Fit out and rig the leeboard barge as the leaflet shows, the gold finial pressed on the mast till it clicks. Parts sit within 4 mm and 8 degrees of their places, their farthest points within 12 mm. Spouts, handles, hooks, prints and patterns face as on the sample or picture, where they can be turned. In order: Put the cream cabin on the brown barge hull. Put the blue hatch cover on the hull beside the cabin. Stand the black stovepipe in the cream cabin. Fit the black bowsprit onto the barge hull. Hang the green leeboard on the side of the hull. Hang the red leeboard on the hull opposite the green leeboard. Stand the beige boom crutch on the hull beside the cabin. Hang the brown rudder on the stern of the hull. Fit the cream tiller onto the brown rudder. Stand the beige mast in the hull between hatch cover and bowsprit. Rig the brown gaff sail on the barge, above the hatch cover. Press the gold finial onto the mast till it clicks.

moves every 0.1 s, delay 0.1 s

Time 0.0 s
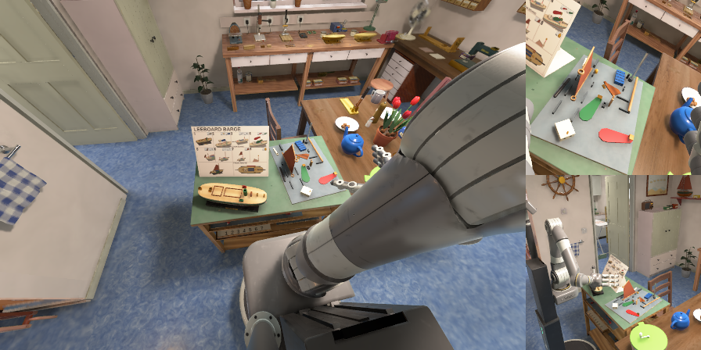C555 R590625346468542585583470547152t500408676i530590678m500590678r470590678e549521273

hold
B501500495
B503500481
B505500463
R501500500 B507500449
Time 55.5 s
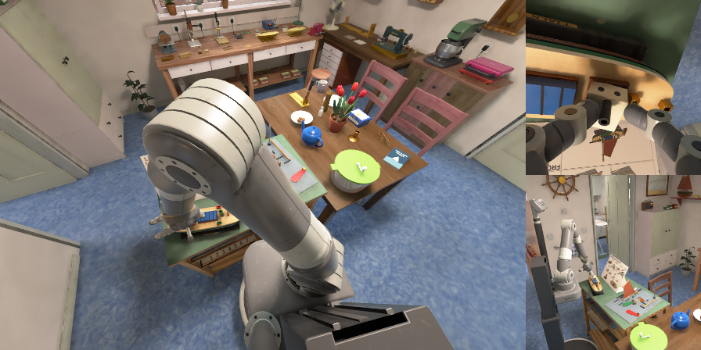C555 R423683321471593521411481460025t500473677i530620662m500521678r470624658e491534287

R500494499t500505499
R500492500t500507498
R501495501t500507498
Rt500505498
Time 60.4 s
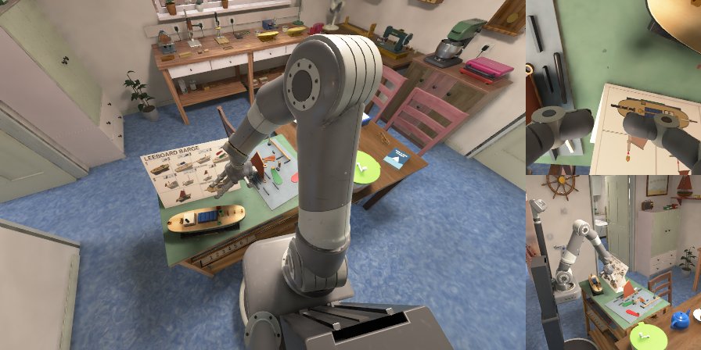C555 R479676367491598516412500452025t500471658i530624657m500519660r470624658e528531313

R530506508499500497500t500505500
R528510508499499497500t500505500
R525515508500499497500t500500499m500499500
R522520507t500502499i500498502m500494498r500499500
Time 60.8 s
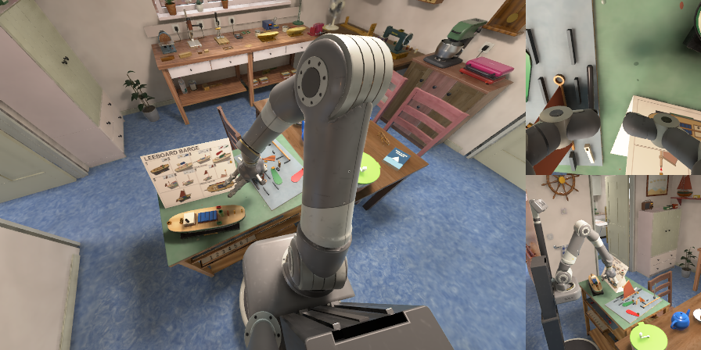C555 R492680371495599515413503451019t500477658i530624657m500519660r470624658e532532315

R518524505500500498500t500503500i500501500m500499500r500501499
R514527504500500498500t500503499i500499502m500496498r500500499
R509529503t500502500i500501499m500503501r500503497
R505529501r500505496
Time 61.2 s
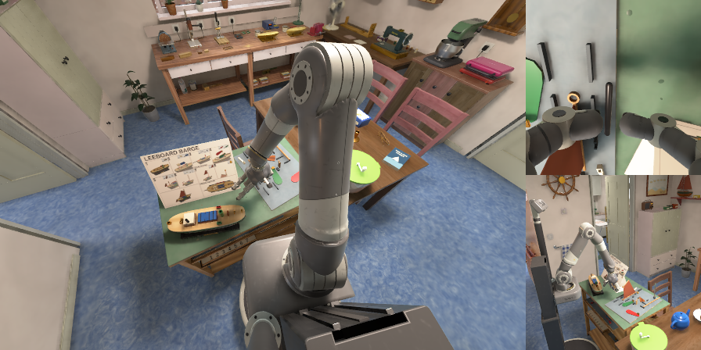C555 R499691373497599514413505450013t500479657i530625657m500515659r470621661e531536323

R502526500r500505496
R501522500i500504496
R500517500
R500512500i500505496
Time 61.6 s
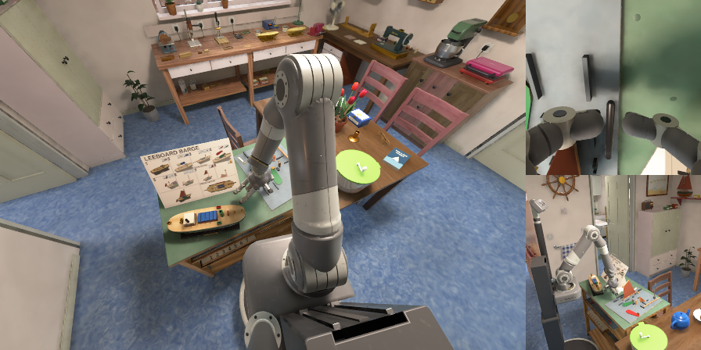C555 R501703373497599514413505451016t500479658i530621660m500518660r470624658e525543330

R500507500i500505496
Ri500503497
Rr500502498
hold
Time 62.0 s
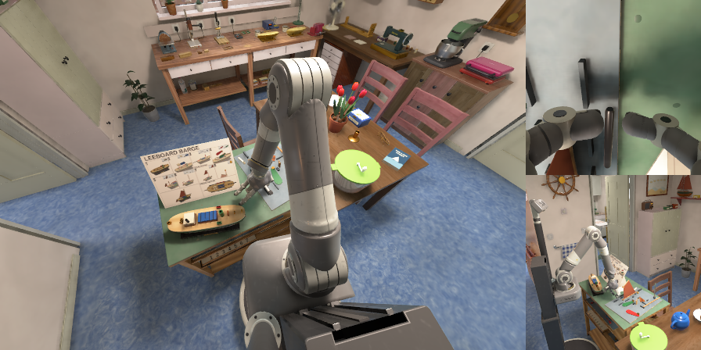C555 R500705373497599515413505450016t500479657i530624658m500518660r470623658e522545332

hold
R498503505
R496506510500499499500i500504496
R495508513
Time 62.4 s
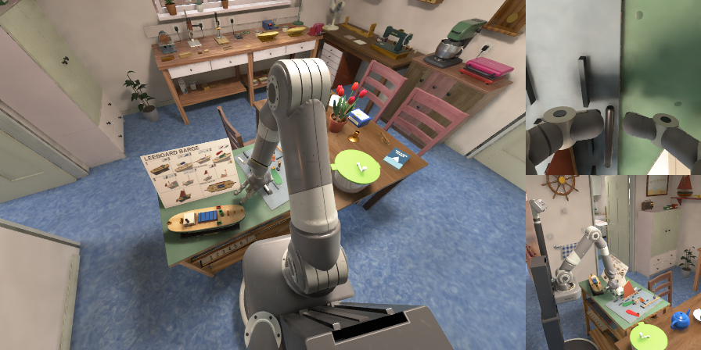C555 R500706375497599515413505450016t500479657i530622659m500518660r470623659e521545333

R495509513
R497510509
R498511504
R499511501
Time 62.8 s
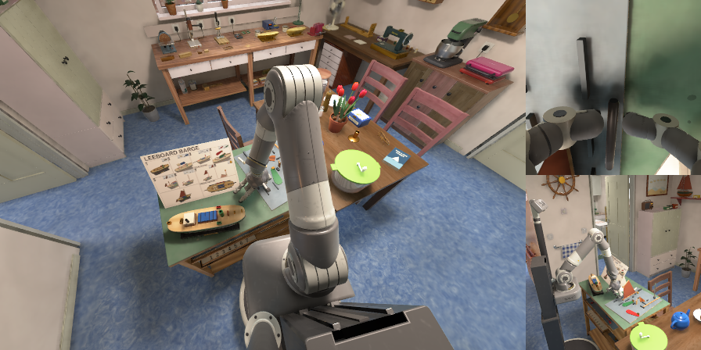C555 R498710379498599514414506450016t500479657i530622659m500518660r470623659e520550337

R500509500
R500505501
hold
hold
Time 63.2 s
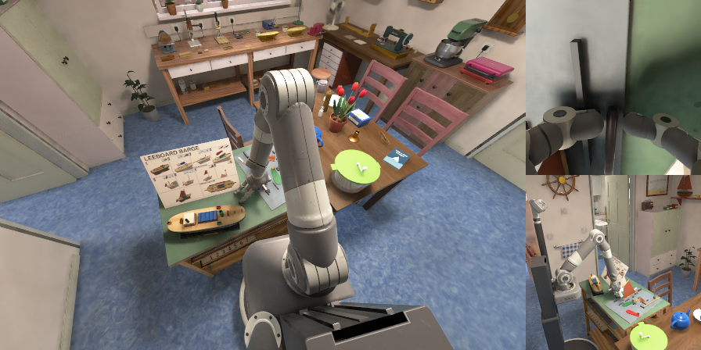C555 R498714380498599514414506450016t500479657i530622659m500518660r470623659e517553340

Rt500504500i500503498m500496500r500502498
Rt500505500m500495500
hold
Rt500504500m500495500
Rt500503500m500495500
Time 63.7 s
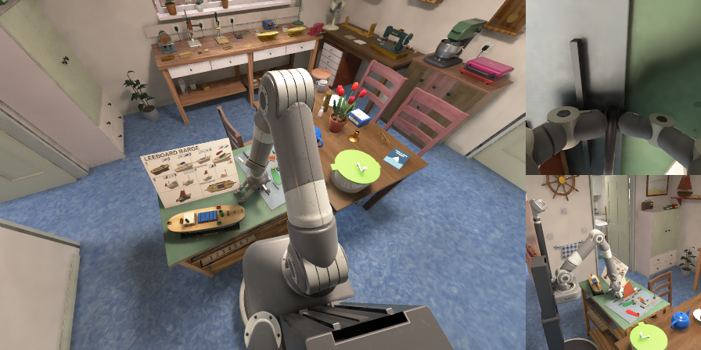C555 R498714380498599515414506450008t500483657i530624657m500514660r470622659e517553340

Rt500503500m500495500
Rt500500499i500500501m500499499r500502498
Rt500501498i500495504m500496497r500499500
Ri500493506r500497503
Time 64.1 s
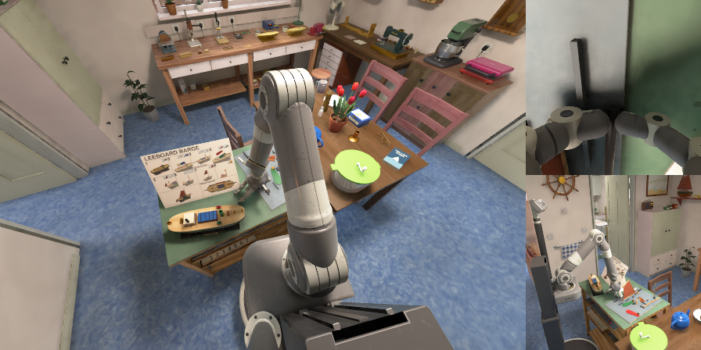C555 R498713380498599515414506450004t500484658i530625657m500512661r470622659e517553340

Rt500503499i500492507m500495498r500496503
Ri500496503r500497502
Ri500496503r500497502
Rt500504498i500495504m500495497r500494504
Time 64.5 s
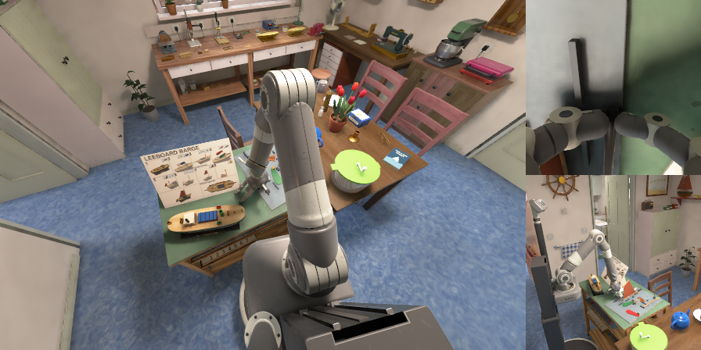C555 R498713380498599514414505450004t500484658i530619662m500511660r470617664e518553340

Ri500492506m500494497r500492505
Rt500505498m500493497r500492505
R501500500i500492506m500492496r500492505
R501496500t500506497m500491495r500492505
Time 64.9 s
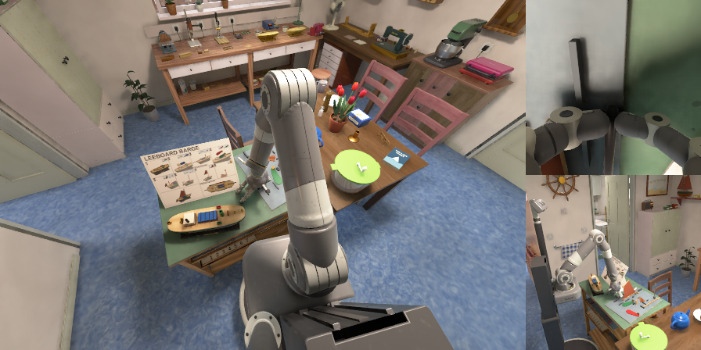C555 R498713380497599514414505450004t500484658i530618663m500511660r470609669e518553340

R501492500m500490495
R501489500t500507496i500496503m500489494r500496502
R501488499i500498501
R502486494t500508496m500488493r500498501
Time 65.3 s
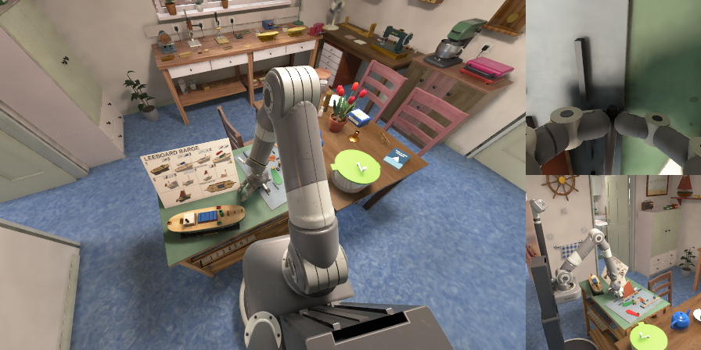C555 R498710379498599514414505450004t500485658i530611668m500511660r470602673e520550338

R504485490i500498501m500487492r500498501
R505485489t500509495i500495503m500486492r500497502
R505488491i500493504r500496502
R503494495
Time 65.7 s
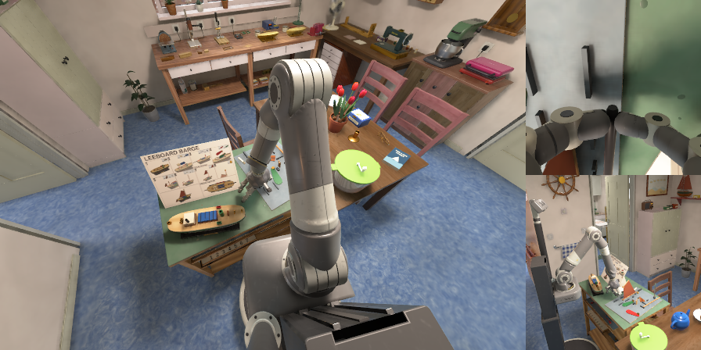C555 R500704376498599515414506450003t500485658i530609669m500511660r470599674e523545333

Ri500494503
Ri500495503r500498501
Ri500495502
R500498499500499500500t500510494i500496502m500484490
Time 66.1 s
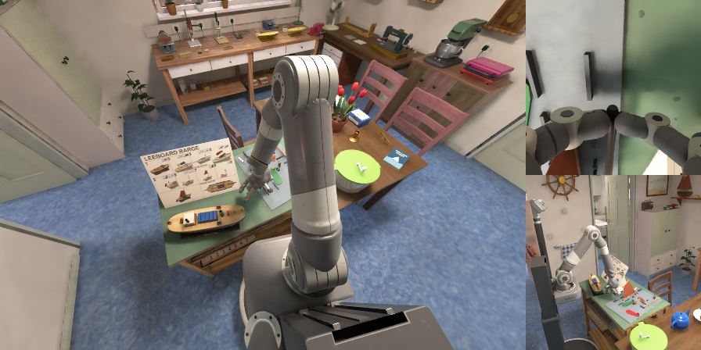C555 R500703374498599515414506450003t500485658i530601674m500511661r470596676e524544331

R502494495500496501500t500511493m500483489r500499500
R504488489499493501500i500497501m500482489
R507483484498489502500
R508480480497486502500
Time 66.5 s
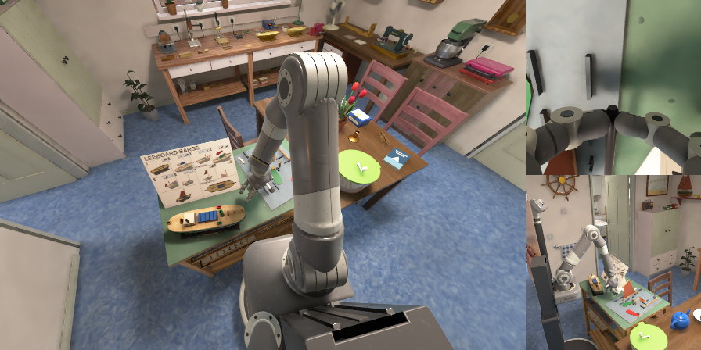C555 R501700372496599514417505445003t500485658i530597675m500511661r470595676e528541329

R508480479497485502500
R508482480497484503500
R507484481497483503500
R507485481496482503500
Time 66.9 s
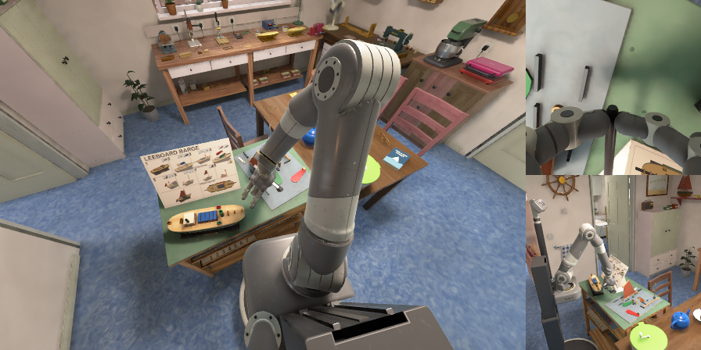C555 R504691363491599509432500427003t500485658i530595676m500511661r470595676e543536322

R507489480495480503500
R508495480494474503500e533506498
R508502478493470502500e532512506
R507508477493469502500e528517513
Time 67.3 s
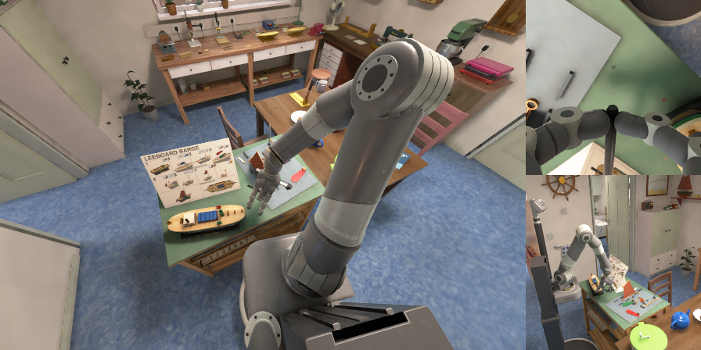C555 R508686354486599499459493409003t500485658i530595676m500511661r470595676e558536318

R506512478493469501500
R504516479493470500500
R497516483494477500500
R489510489496487500500
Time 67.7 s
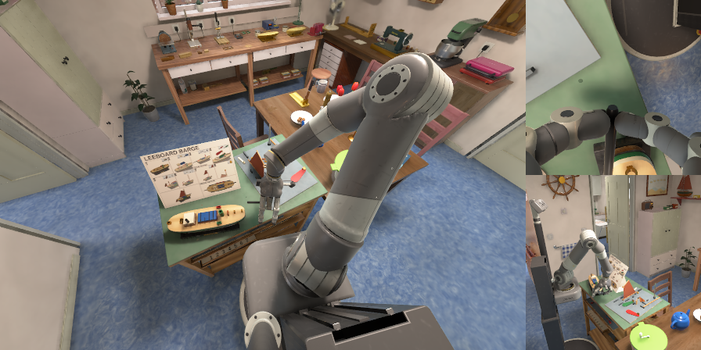C555 R510691344489598482506482402003t500485658i530595676m500511661r470595676e567543325

R487504494499495499500
hold
R498500499500500500500
hold
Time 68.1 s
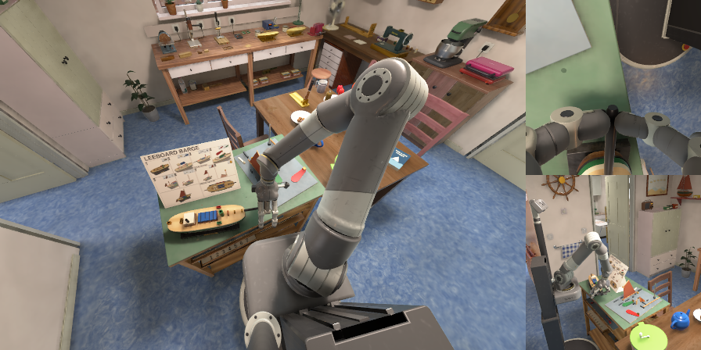C555 R506694341492597478517479404003t500485658i530595676m500511661r470595676e564546331

hold
R498499500
R497499499
hold
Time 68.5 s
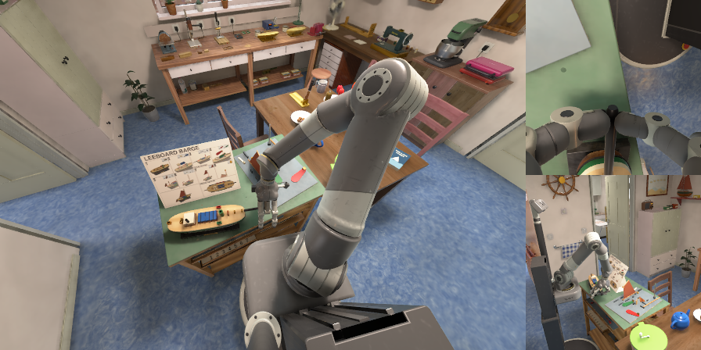C555 R506694340491597478518479404003t500485658i530595676m500511661r470595676e564547331

hold
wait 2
R499500499
hold
R498500500
